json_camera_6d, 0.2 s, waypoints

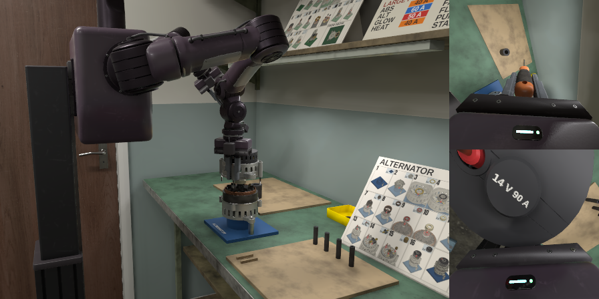R 27 85 1211, 1 98 19, 93 6 -36, 15. L -2 -198 1481, 59 71 38, 79 -59 -13, 31. Base. Camera 494, 0 -99 -17
{"right": {"position": [0.027, 0.085, 1.211], "rotation": [0.364, -0.179, 0.914, 0.932, 0.063, -0.358], "gripper": 0.015}, "left": {"position": [-0.002, -0.198, 1.481], "rotation": [-0.135, -0.381, 0.915, 0.793, -0.595, -0.130], "gripper": 0.031}, "base": [0.000, 0.000, 0.000]}

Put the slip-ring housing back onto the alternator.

{"right": {"position": [0.027, 0.099, 1.214], "rotation": [0.355, -0.193, 0.915, 0.935, 0.058, -0.351], "gripper": 0.000}, "left": {"position": [-0.003, -0.199, 1.481], "rotation": [-0.135, -0.381, 0.915, 0.793, -0.595, -0.131], "gripper": 0.023}, "base": [0.000, 0.000, 0.000]}
